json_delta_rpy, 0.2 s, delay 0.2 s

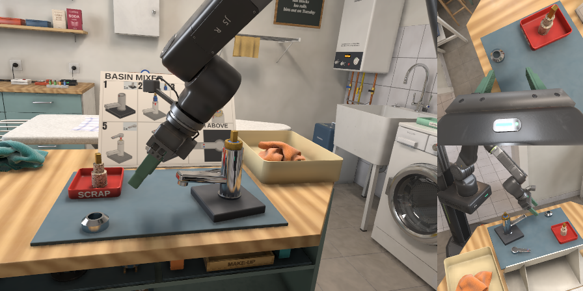R 611 -31 105, 47 32 -82, 50 -86 -5, 68. Camera 199 318 330, 54 -79 -29, -81 -58 6

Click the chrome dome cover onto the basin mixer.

{"arm": {"position": {"x": 14.2, "y": 28.4, "z": -10.3}, "rotation": {"roll": 0.0, "pitch": -2.1, "yaw": 0.5}}}
